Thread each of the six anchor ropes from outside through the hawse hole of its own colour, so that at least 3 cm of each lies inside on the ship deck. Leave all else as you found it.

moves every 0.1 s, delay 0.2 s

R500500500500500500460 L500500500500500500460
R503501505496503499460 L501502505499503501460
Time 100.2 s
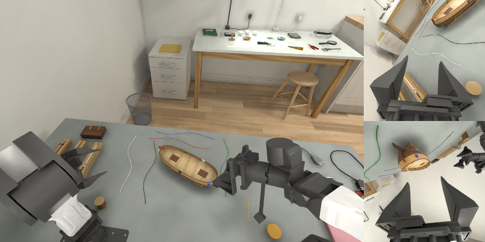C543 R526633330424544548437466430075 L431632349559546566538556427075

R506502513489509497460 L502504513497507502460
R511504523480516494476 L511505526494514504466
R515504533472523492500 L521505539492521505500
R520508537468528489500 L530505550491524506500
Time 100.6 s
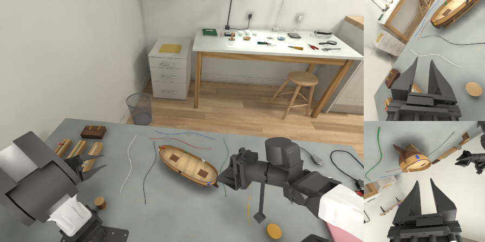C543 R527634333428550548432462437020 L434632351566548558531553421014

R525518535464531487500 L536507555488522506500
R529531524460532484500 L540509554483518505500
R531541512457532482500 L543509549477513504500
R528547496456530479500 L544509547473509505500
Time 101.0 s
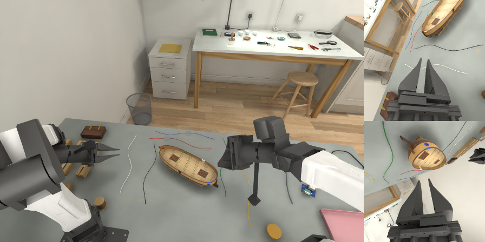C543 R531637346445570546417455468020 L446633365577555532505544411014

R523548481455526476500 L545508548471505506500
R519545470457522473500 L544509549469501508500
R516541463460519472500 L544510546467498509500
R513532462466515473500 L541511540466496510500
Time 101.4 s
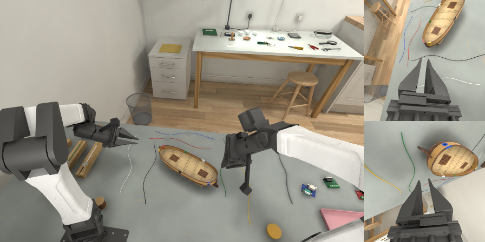C543 R536648345465590527407464499020 L459633377577562513494528404014

R512522466473511477500 L537511533467494510500
R512512476482509482500 L529511523471493510500
R509504486489506488500 L520511514475493509500
L512510507
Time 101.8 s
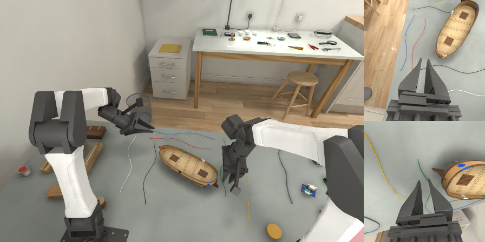C543 R538657335487599501402487517020 L472634391572569497493504400014

R504500497
hold
hold
R500502500499500497493
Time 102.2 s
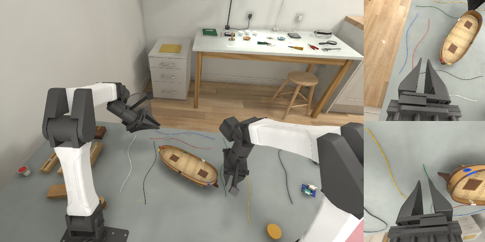C543 R539657334490599498402490519020 L474635391570571492496493400014

R495509500499497500500
R490517499500492503500
R487523500500490503500
R487526500500489503500
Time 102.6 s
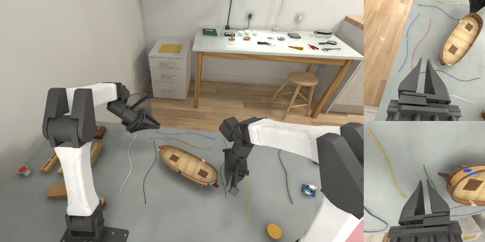C543 R538658334490599498402490518013 L474635391570571491497490401014

R490525499
R493522499
R495517499
R496516499
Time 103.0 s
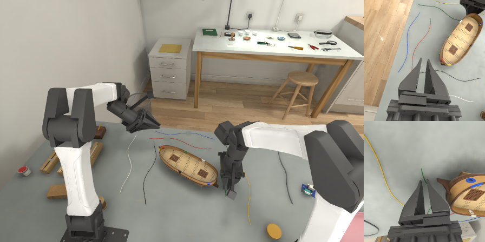C543 R536663334489599497401490511013 L474635391570571491498490401014

hold
hold
R496516499500498502493
hold
R492516500500498504500
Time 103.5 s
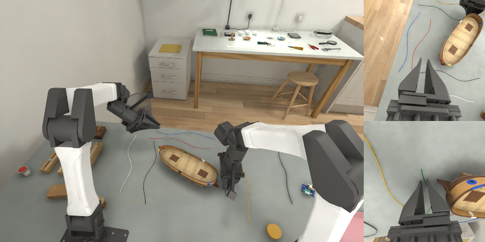C543 R537663334491600497401491510002 L474635391570571491498490401014

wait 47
R492510501500499504500
R492501502501500503500
R492496503501501503500
R491494503
R493491503
R497486504
R499480506
R499473507501501502500
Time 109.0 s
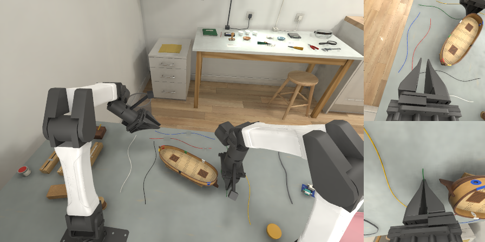C543 R538662334491600497401491510002 L474635391570571491497490401014

R498466506
R499461504
R500461501501500502500
R501464498
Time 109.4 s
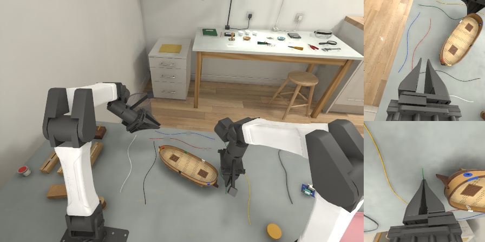C543 R537657336490600498401491511002 L474635391570571491497490401014

R502472496
hold
R502485496
hold
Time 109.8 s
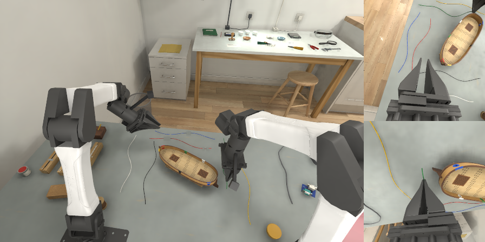C543 R537651336490600498401491511002 L474635391570571491497490401014

hold
hold
R502486509506506505500
R506483517510513508500
R515473527514522512500
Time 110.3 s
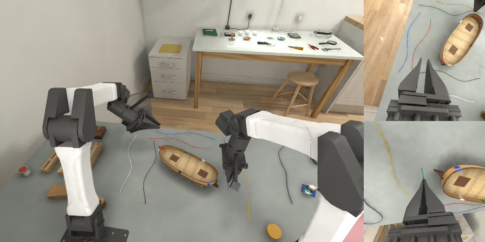C543 R538651335491600497401491511002 L474635391570571491497490401014

R522466537517529515500
R519465552516531516500
R507468566514529516500
R486473571511521516500
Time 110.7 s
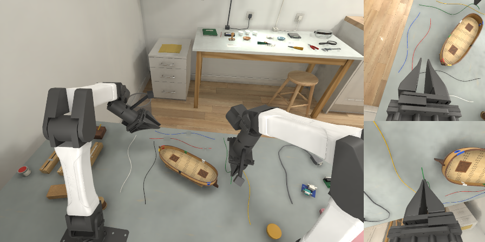C543 R545643344483598512407480531002 L474635391570571491497490401014

R465476572509515517500
R454489561502510516500
R449501545494508514500
R443511537489506512500
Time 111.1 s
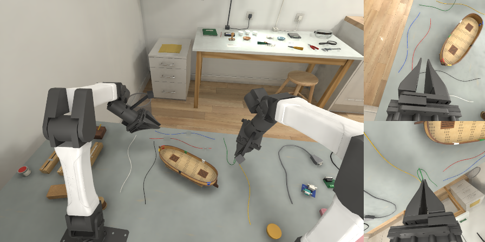C543 R542636363475594525417466544002 L474635391570571491497490401014

R437517533486504511500
R435523527483504510500
R435529519480503508500
R441532507479503506500
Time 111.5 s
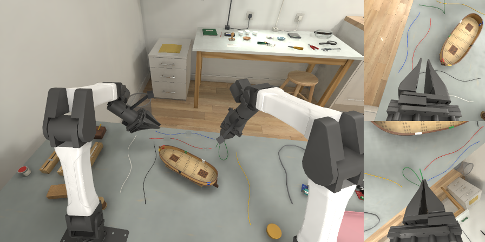C543 R526639376467592521422461549002 L474635391570571491497490401014

R450530497480503504500
R462515491487503505500
R473497491495503506500
R482488493
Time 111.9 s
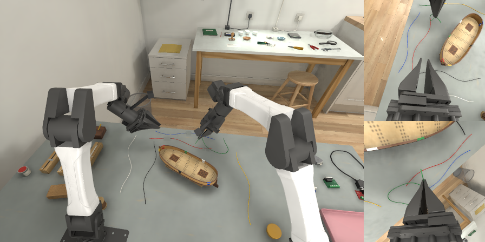C543 R512647381463592511424463553002 L474635391570571491497490401014

R488487495501502505500
hold
hold
hold
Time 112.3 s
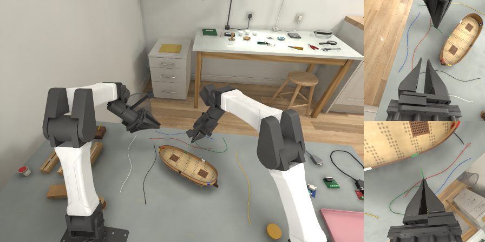C543 R508649379462592507425465556002 L474635391570571491497490401014

hold
R496482503505498506500
R500483505506496507500
R501482503507494510500
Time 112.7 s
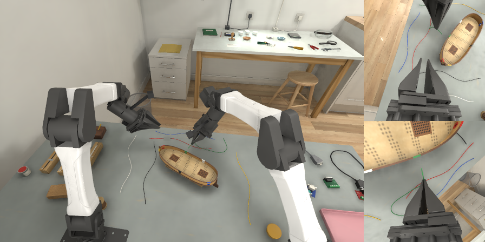C543 R508649379462592507426465557002 L474635391570571491497490401014

R499482501508491513500
R498481499509490516500
R496480500509489517500
R494479500510490516500
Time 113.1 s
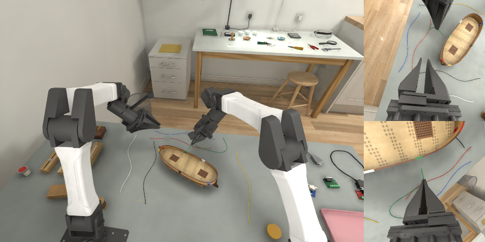C543 R509649377455589506425459552002 L474635391570571491497490401014

R493479501509491515500
hold
R495480503508495509500
hold
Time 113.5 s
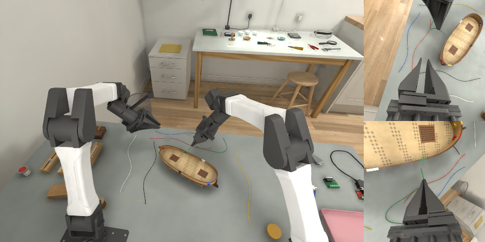C543 R508649376447585505426451547002 L474635391570571491497490401014

hold
hold
hold
R493488496503496504500
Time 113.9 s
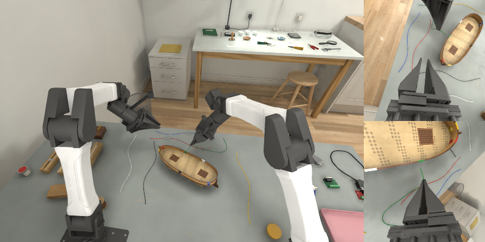C543 R507648377445583506427448544002 L474635391570571491497490401014

R488492492502493503500
R485493490502492503500
R487493491502493503500
R488493492
R491492495501495503500
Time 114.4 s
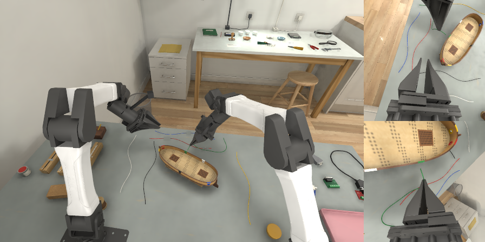C543 R505648375444583504426448541002 L474635391570571491497490401014

R494493497
hold
R496493498501497503500
R497493498502496503500
R498494498503495503500
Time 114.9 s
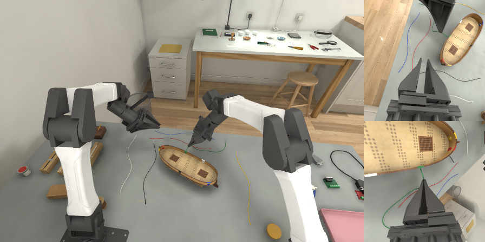C543 R504648375443582503425447540002 L474635391570571491497490401014

hold
hold
R498496500503496502500
R499497501503496501500
hold
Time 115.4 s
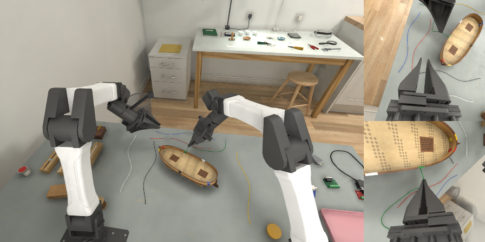C543 R504648374443582503424446537002 L474635391570571491497490401014

R499497502503497501500
hold
hold
R496495499502497502500
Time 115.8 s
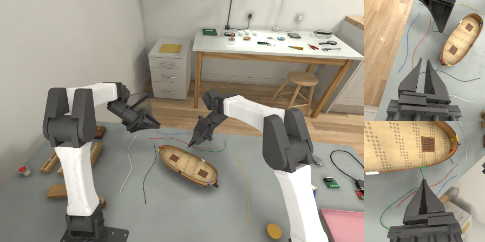C543 R504648374443582503424446535002 L474635391570571491497490401014

R494495497
R493494496502496503500
R493494495
R492494495502495503500
R492494494502495503500
R492494494502494503500
R492494494
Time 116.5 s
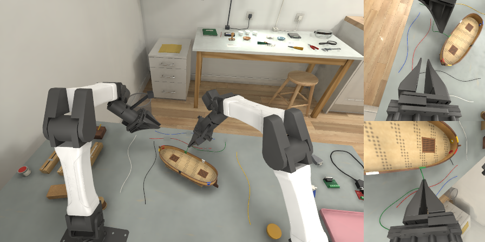C543 R504648374443582503423445533002 L474635391570571491497490400014

R493494495502495503500 L500506503498500502500
hold
hold
hold
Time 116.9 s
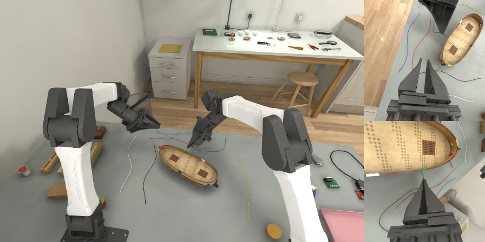C543 R503648373442582502423445531002 L474635391570571491497490400014

R498498492499498499500
R500501487497498495500
R500502483496498494500
R500503481495498493500
R500502482496498493500
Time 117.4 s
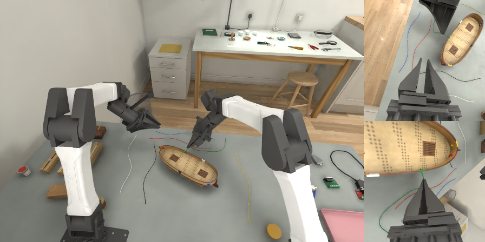C543 R502648371444583500422446531002 L474635391570571491497490400014

R501502485496498494500
R502501488
hold
hold
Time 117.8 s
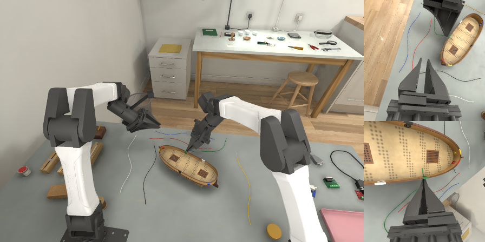C543 R502649368446584497419450531002 L474635391570571491497490400014

hold
hold
R502499494499499497507
hold
hold
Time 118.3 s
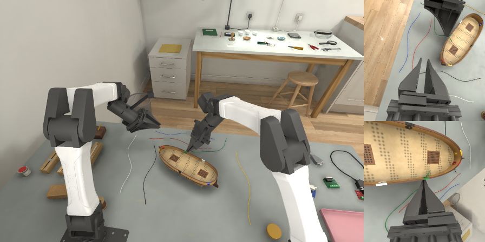C543 R502649368446584497419450532008 L474635391570571491497490400014

hold
R502500496
R504501500499500498500
R506502504
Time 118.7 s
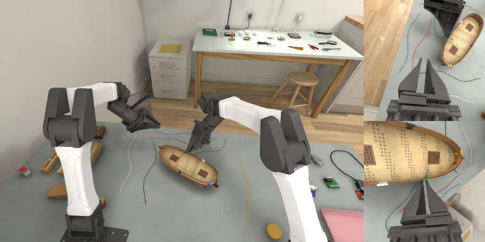C543 R502649368446584496419450532008 L474635391570571491497490400014

R507498506499500499500
R506492506
R505490505
R505493503
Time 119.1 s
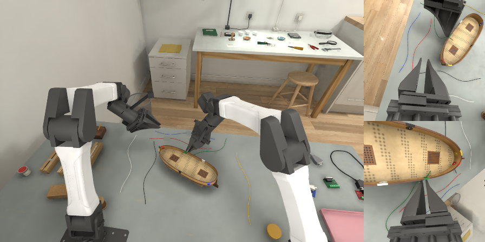C543 R503647369446584497420450532008 L474635391570571491497490400014

R505499499
R505504497
hold
hold
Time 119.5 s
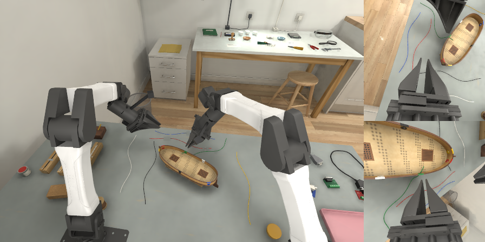C543 R503644370446584498420449531008 L474635391570571491497490400014

R497497500503501497506
R491489500508503494500
R488488497512505488500
R487486495516508483500
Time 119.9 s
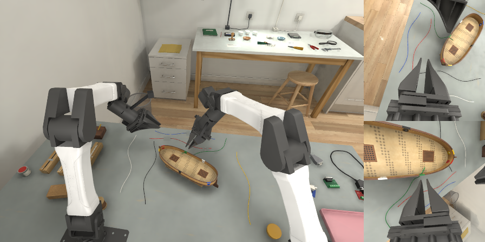C543 R503644369446584498420450531014 L474635391570571491497490400014

R489480492518509478500
R494479491518511475500
R500495493516512472500
R505513493512513469500
